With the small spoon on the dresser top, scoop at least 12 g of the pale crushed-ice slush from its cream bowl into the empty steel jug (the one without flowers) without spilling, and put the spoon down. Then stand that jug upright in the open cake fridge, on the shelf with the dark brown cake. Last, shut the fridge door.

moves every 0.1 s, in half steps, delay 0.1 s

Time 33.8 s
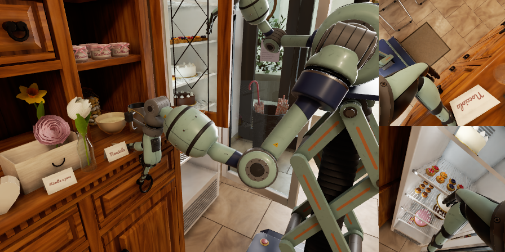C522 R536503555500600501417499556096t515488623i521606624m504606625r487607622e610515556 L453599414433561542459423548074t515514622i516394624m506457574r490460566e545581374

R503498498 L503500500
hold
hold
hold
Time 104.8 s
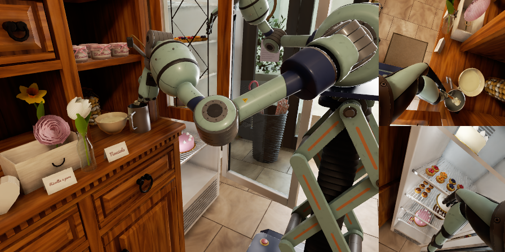C522 R536503555500600501417499556096t515488623i521606624m504606625r487607622e610515556 L457552449463554575507421560000t517460624i517446625m507455562r490457555e519547369

L500492500480520524500
L501494502479520522500
L500494503481520521500
L500494503481520521500
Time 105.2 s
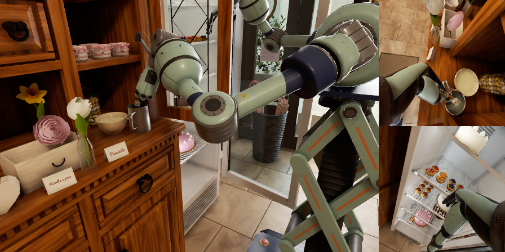C522 R536503555500600501417499556096t515488623i521606624m504606625r487607622e610515556 L457551449464560572530435569000t517460624i517446625m507455562r490457555e518545368

L501494502479520522500
L502492503479520522500e493488510
L502494503481520521500
L504494502484518519500
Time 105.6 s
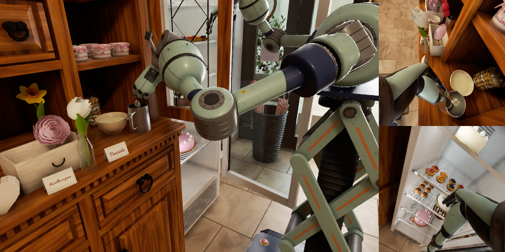C522 R536503555500600501417499556096t515488623i521606624m504606625r487607622e610515556 L456550450465565567550453572000t517460624i517446625m507455562r490457555e518542367

L504496502487514517500
hold
L502498499498502501500
hold
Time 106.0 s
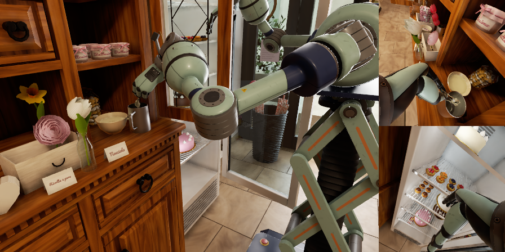C522 R536503555500600501417499556096t515488623i521606624m504606625r487607622e610515556 L456550451464567565560464571000t517460624i517446625m507455562r490457555e518541365

Lt501486495
L504498499
hold
hold
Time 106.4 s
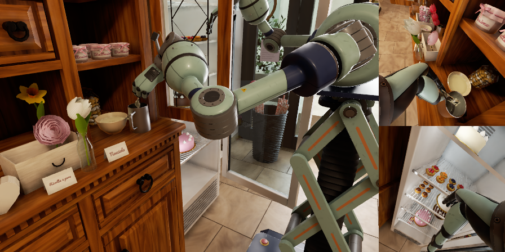C522 R536503555500600501417499556096t515488623i521606624m504606625r487607622e610515556 L457550451464567565560464571000t516460624i517446625m507455562r490457555e518541365

hold
hold
hold
hold
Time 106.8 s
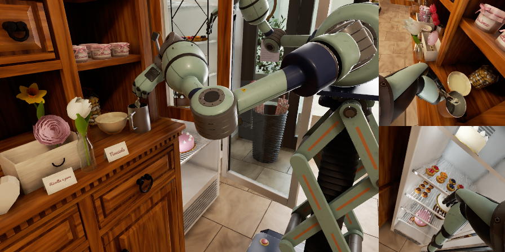C522 R536503555500600501417499556096t515488623i521606624m504606625r487607622e610515556 L457550451464567565560464571000t516460624i517445625m507455562r490457555e518541365

hold
hold
L501498494507496495500
L501500492515490490500
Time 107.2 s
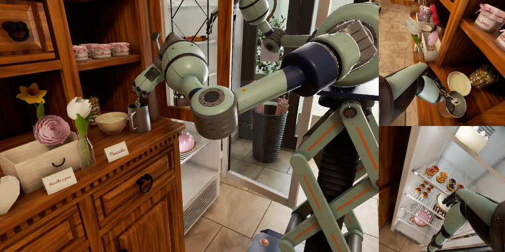C522 R536503555500600501417499556096t515488623i521606624m504606625r487607622e610515556 L457550451464567565560463571000t516460624i517445625m507455562r490457555e518541365

L500504490521486485500
L500506490523484481500
L500506490525484480500
L500504490525484480500
